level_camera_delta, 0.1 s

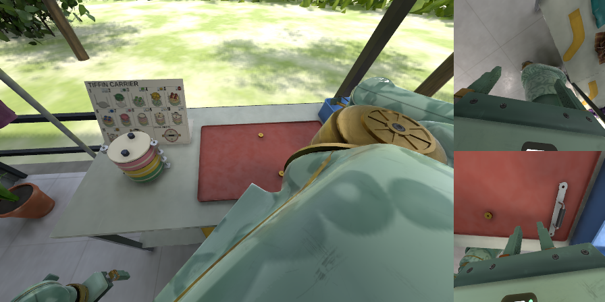R 382 430 371, 0 100 0, 93 0 37, 31. L -357 617 -58, 0 100 0, 65 0 76, 110. Base. Head -50 52. Camera 1387, 0 78 62, 100 0 0

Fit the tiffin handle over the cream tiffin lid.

R553518502501517499500 L500500500 B500500500
